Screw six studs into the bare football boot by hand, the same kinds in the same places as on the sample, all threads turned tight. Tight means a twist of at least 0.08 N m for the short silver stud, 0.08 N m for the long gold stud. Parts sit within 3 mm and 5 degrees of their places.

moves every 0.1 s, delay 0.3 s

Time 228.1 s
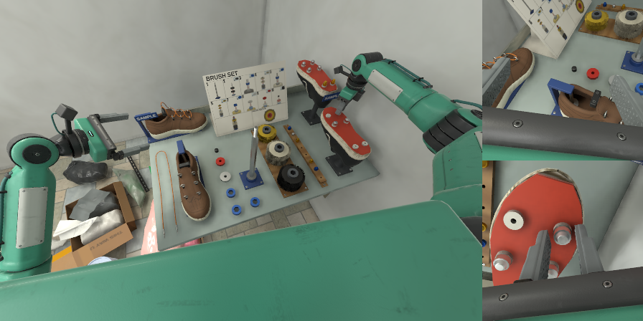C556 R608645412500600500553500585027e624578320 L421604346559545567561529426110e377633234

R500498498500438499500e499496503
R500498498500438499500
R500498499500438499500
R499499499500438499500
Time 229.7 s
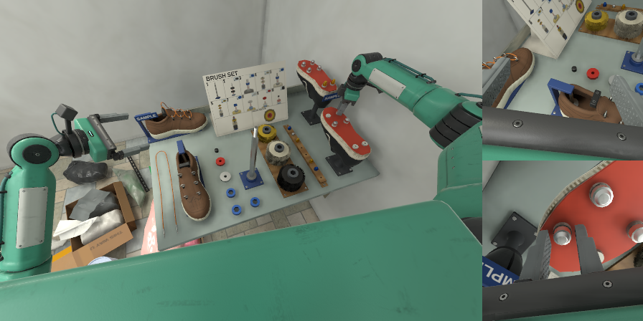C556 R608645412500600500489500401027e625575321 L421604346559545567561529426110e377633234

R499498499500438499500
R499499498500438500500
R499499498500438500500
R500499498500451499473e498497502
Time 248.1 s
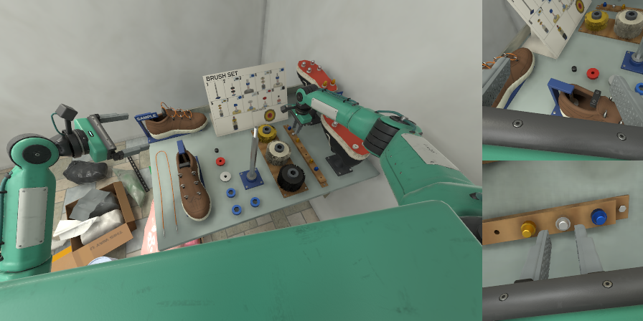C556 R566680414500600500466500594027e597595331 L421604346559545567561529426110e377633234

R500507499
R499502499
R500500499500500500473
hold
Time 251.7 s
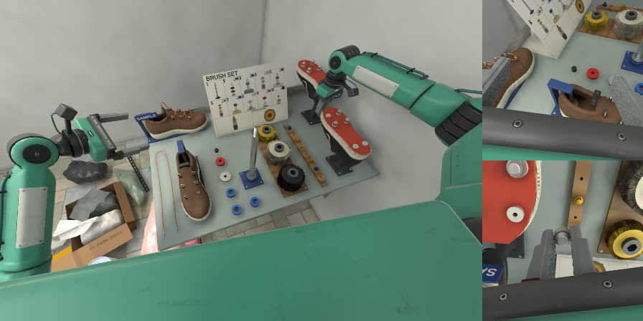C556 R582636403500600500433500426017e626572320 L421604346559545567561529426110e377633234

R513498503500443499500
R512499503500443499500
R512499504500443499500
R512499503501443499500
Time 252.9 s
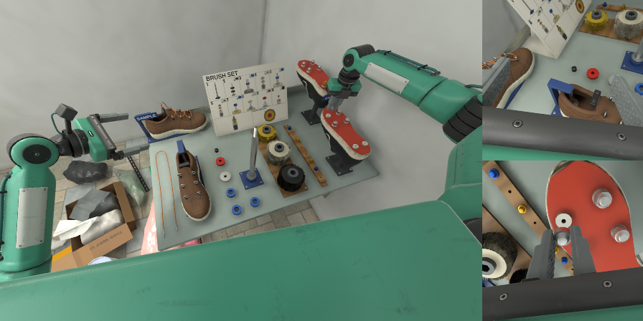C556 R595637408500600500599500511017e627569320 L421604346559545567561529426110e377633234

hold
hold
R500505499
R500511499
R500514499
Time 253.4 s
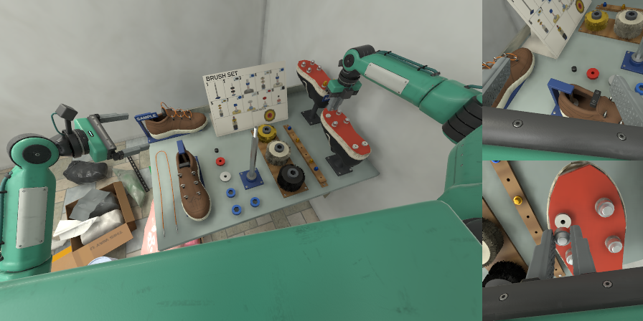C556 R595637408500600500599500516017e627569320 L421604346559545567561529426110e377633234

R500511499
R500507499
R500505498
R499504499
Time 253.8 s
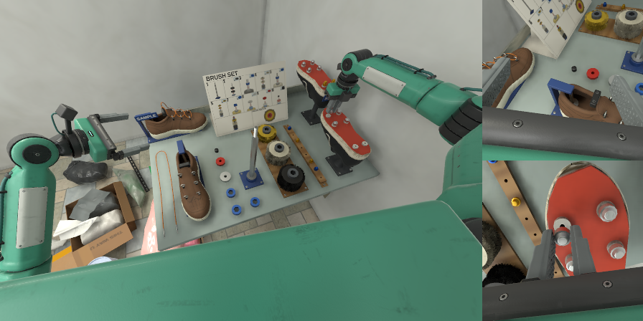C556 R595642408500600500599500515017e626572320 L421604346559545567561529426110e377633234

R499503499
hold
hold
R500500499500524500500
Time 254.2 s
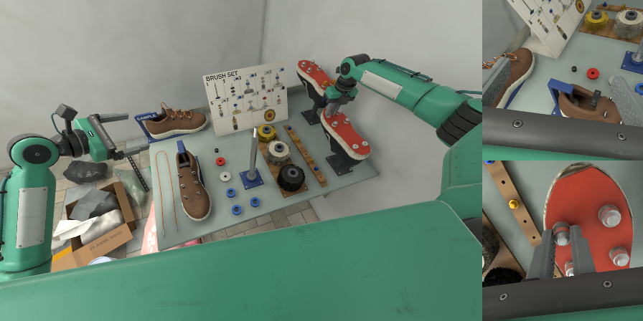C556 R595645408500600500599500515017e626573320 L421604346559545567561529426110e377633234

R500500499500549500500
R500500499500562501500e498501501
R500500499500563501500
R501500498500562501500
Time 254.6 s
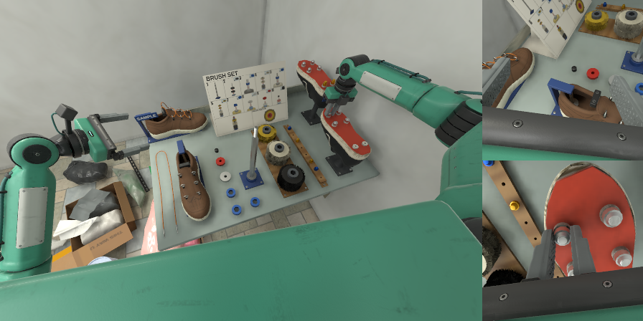C556 R595645408500600500600500493017e626573320 L421604346559545567561529426110e377633234

R501500498500562501500
R501500498500562501500e499501501
R500500498500563501500
R500500498500563500500
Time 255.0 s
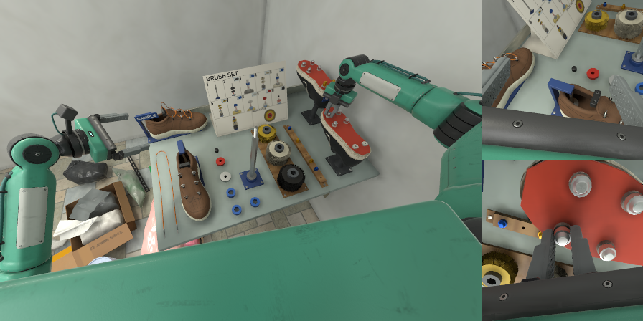C556 R595645408500600500557500418017e626574320 L421604346559545567561529426110e377633234

R500500498500562500500
R500500498500562501500e498502501
R500500498500562501500
R500500498500563501500
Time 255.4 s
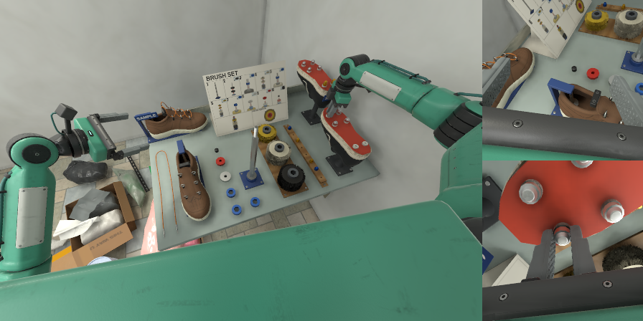C556 R595645408500600500471500404017e626574320 L421604346559545567561529426110e377633234

R500500498500563501500
R500500498500562501500e497503502
R500499498500562501500
R500499498500562501500
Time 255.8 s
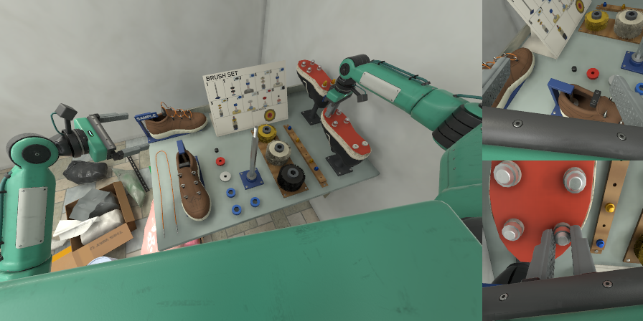C556 R595645408500600500407500463017e626576319 L421604346559545567561529426110e377633234

R500499498500563501500e497502503
R500499498500563502500
R500499498500562502500
R500499498500562501500
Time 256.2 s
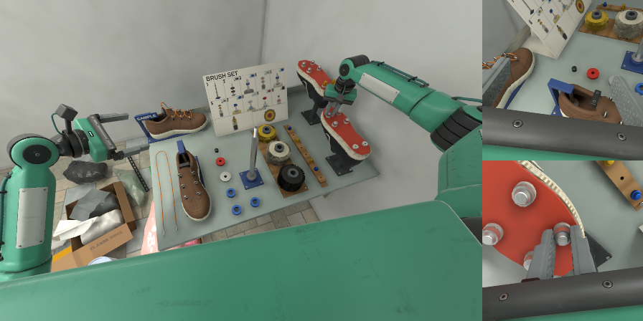C556 R595645408501600501413500549017e626577319 L421604346559545567561529426110e377633234

R500498499500563501500e497502502
R500497499501562501500
R500496499501562501500
R500496499501562501500
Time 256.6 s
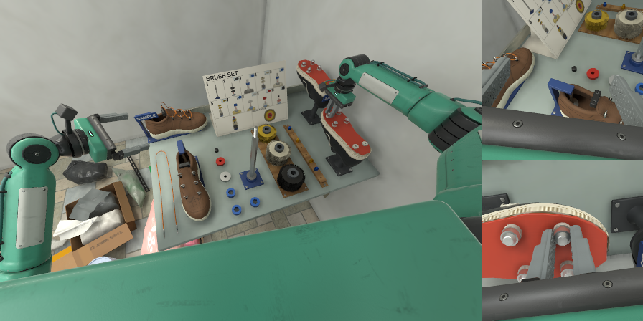C556 R595645408500600500484500599017e625578319 L421604346559545567561529426110e377633234

R500496499501559501500e498500502
R500496499500538500500e497499502
R500496499500515500500
hold
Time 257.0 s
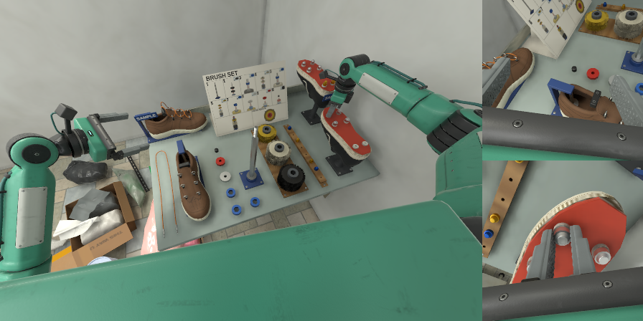C556 R595645408500600500567500574017e625579319 L421604346559545567561529426110e377633234

hold
R500496499501499500510
hold
R500496499
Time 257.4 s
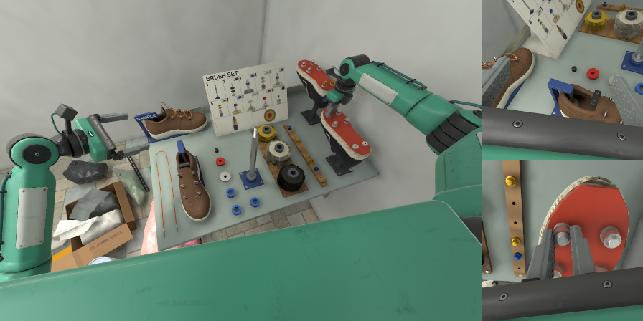C556 R595645408500600500582500557017e625579319 L421604346559545567561529426110e377633234

hold
R499500499500496499500
R499501498500475499500
R499501498500453499500
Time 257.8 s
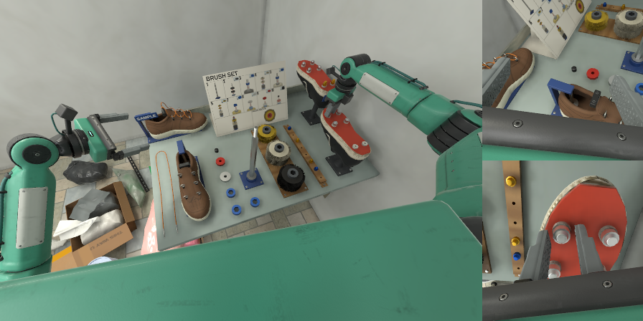C556 R595644408500600501582500557027e625579319 L421604346559545567561529426110e377633234

R500501498500441499500
R500500498500438499500e499496502
R500499498500437499500
R500498499500437499500
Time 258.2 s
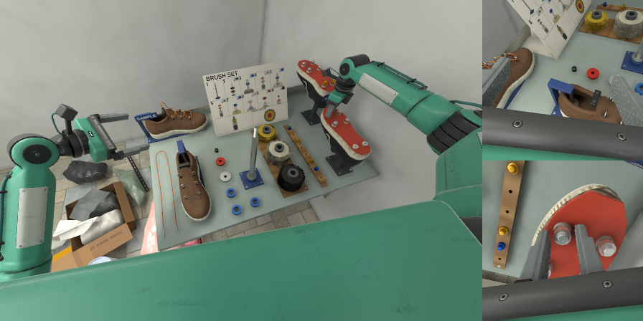C556 R595645408500600501549499587027e625579319 L421604346559545567561529426110e377633234

R499498499499438499500
R499498499500438499500e498495504
R499499499500438500500
R500499499500438500500
